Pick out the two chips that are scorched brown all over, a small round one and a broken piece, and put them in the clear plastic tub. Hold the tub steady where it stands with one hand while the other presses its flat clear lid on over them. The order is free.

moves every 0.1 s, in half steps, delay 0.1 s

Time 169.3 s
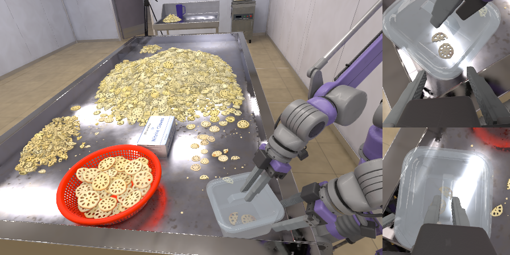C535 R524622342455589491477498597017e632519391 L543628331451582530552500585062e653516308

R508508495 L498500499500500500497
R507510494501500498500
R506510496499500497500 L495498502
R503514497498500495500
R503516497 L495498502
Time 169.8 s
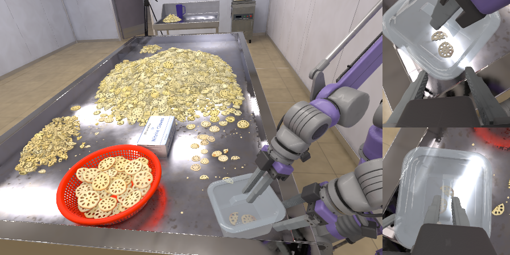C535 R524623342455589491477498597017e632519391 L543628331452582530553500585060e652516308

R503518497496500494500
R503520499
hold
R501520498500500494500
hold
hold
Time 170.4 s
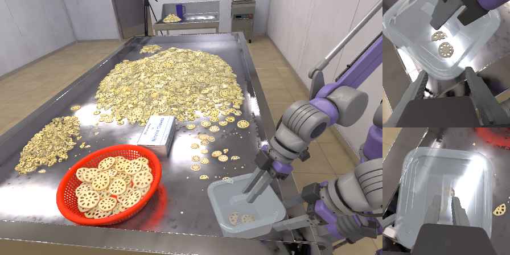C535 R524623342455589490477499597017e632519391 L543628331452582530553500585060e652516308

L495498502501500503506
hold
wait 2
R501514498
R501506498
R500502500500500494519
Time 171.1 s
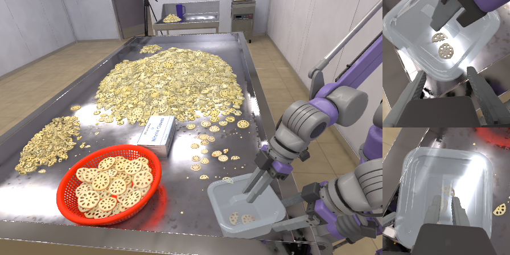C535 R524623342455589490477499597017e632519391 L543628331451582530552500585066e653516308

R500500500
hold
hold
hold
R500500500500500500500
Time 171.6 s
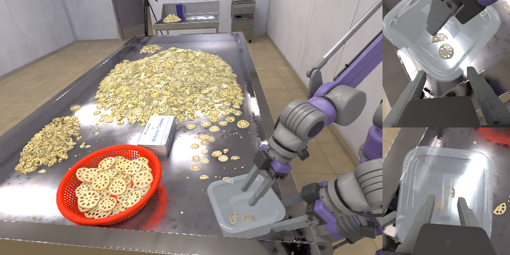C535 R524623342458590490477500597036e631519391 L543628331451582530553500585066e653516308

R504490500 L500500500500500500510
R512472502
R518454505500500500505 L505494498500500500514
R519440505 L516482491
R522430504500500500511 L530466483
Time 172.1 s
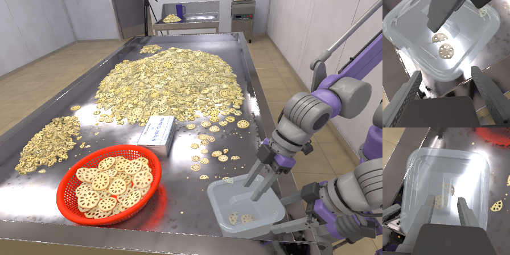C535 R526617343458590490477500597036e636518393 L543627331451582530553500585080e654516308

R522424504 L539452476
R518434505500500500503 L540446474
R512452502 L536448477
R506474502 L530458483
R502490501 L519470488
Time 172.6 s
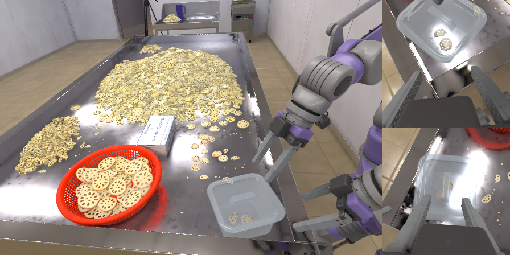C535 R532599344458590490477500597050e646516398 L553615325451582530553500585080e677521311

L511484493
L503494497
hold
hold
hold
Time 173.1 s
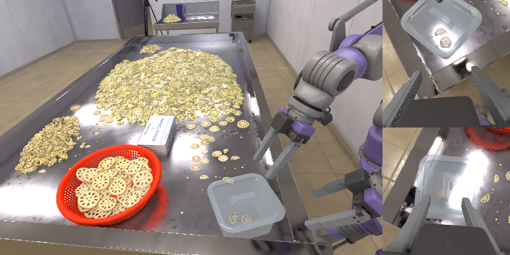C535 R532598344458590490477500597050e647516399 L556610323451582530553500585080e683524313

hold
hold
hold
hold
hold
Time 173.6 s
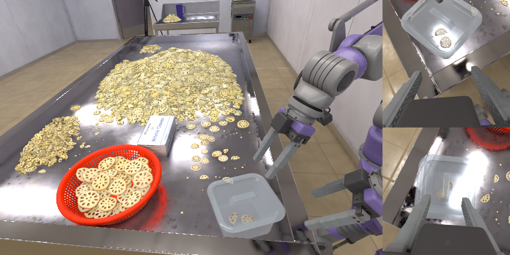C535 R532598344458590490477500597050e647516399 L555610323451582530553500585080e683524313

hold
hold
hold
hold
hold
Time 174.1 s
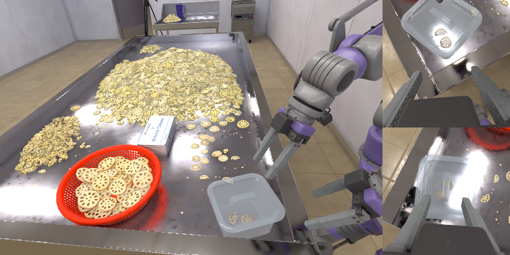C535 R532598344458590490477500597050e647516399 L555610323451582530553500585080e683524313

done
